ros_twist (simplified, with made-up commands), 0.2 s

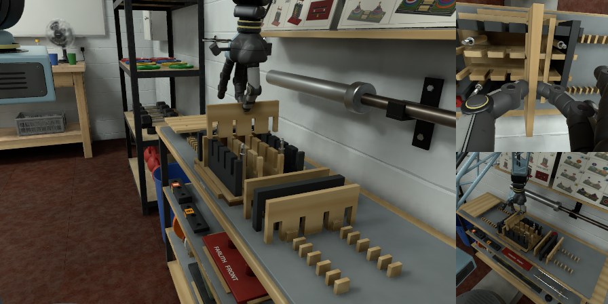R 636 -29 221, 1 10 -99, 11 99 10, 5, tips 0 -15 175, 30 98 175, 0 13 177, -30 95 176. Camera 180 -799 389, 44 83 -33, 89 -47 1

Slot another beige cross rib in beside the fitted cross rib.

twist: {linear: {x: 0.001, y: -0.001, z: -0.013}, angular: {x: 0.05, y: -0.04, z: 0.00}}
gripper: {position: 0.000}
thumb: {thumb_x: 0.000, thumb_y: 0.000, thumb_z: 0.000}
index: {index_x: 0.000, index_y: 0.000, index_z: 0.000}
middle: {middle_x: 0.000, middle_y: 0.000, middle_z: 0.000}
ring: {ring_x: 0.000, ring_y: 0.000, ring_z: 0.000}
